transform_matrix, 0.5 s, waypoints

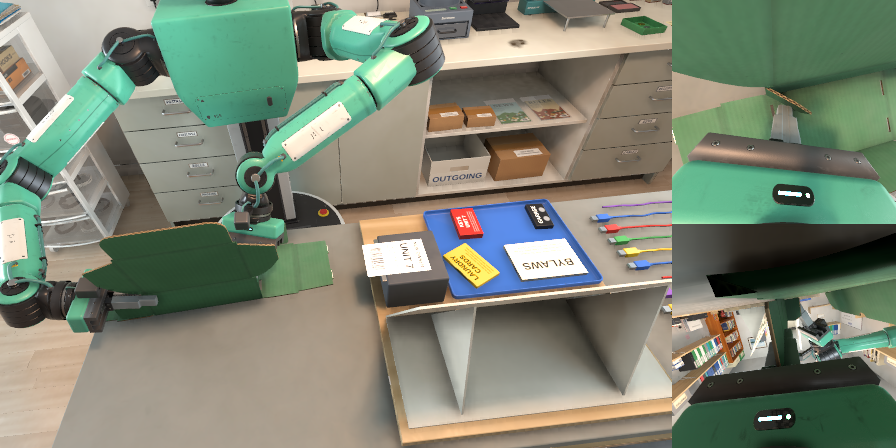R 680 -201 57, 4 98 -21, -100 4 -2, 3. L 650 -18 32, 43 -23 -87, -40 -91 4, 0. Base. Camera 1164 91 659, -70 9 -71, 18 98 -5
right matrix: 0.010 -0.999 0.040 0.680 -0.206 0.037 0.978 -0.201 -0.979 -0.018 -0.205 0.057; gripper: 0.003
left matrix: 0.808 -0.403 0.431 0.650 -0.335 -0.914 -0.228 -0.018 0.486 0.040 -0.873 0.032; gripper: 0.000
base: 0.000 0.000 0.000

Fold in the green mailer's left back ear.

right matrix: 0.013 -0.999 0.045 0.680 -0.205 0.042 0.978 -0.201 -0.979 -0.022 -0.204 0.055; gripper: 0.000
left matrix: 0.866 -0.243 0.437 0.672 -0.192 -0.969 -0.157 -0.039 0.462 0.052 -0.885 0.032
